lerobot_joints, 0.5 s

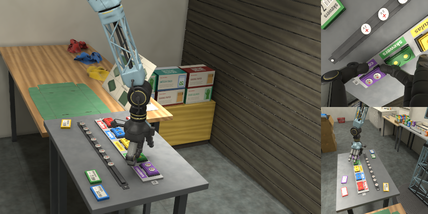R joints 45 75 1 82 3 22 -81, 580 -491 43, 3 2 -100, 84 55 4, 25, tips 0 -26 158, 30 117 164, 0 23 161, -30 119 162. Torso joints 879. Camera -316 -1491 846, 65 65 -39, 73 -68 10
{"j1.pos": 44.8, "j2.pos": 74.7, "j3.pos": 1.0, "j4.pos": 82.4, "j5.pos": 3.1, "j6.pos": 22.3, "j7.pos": -80.7, "grip.pos": 17, "thumb_x.pos": 0.0, "thumb_y.pos": -25.5, "thumb_z.pos": 157.8, "index_x.pos": 30.3, "index_y.pos": 117.2, "index_z.pos": 163.5, "middle_x.pos": 0.0, "middle_y.pos": 23.1, "middle_z.pos": 160.7, "ring_x.pos": -30.3, "ring_y.pos": 118.7, "ring_z.pos": 162.4, "t1.pos": 878.5}

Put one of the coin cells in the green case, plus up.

{"j1.pos": 46.5, "j2.pos": 71.7, "j3.pos": 2.5, "j4.pos": 95.8, "j5.pos": -1.7, "j6.pos": 12.7, "j7.pos": -86.6, "grip.pos": 16, "thumb_x.pos": 0.0, "thumb_y.pos": -25.3, "thumb_z.pos": 157.9, "index_x.pos": 30.3, "index_y.pos": 124.8, "index_z.pos": 157.1, "middle_x.pos": 0.0, "middle_y.pos": 23.1, "middle_z.pos": 159.7, "ring_x.pos": -30.3, "ring_y.pos": 124.3, "ring_z.pos": 157.8, "t1.pos": 878.5}
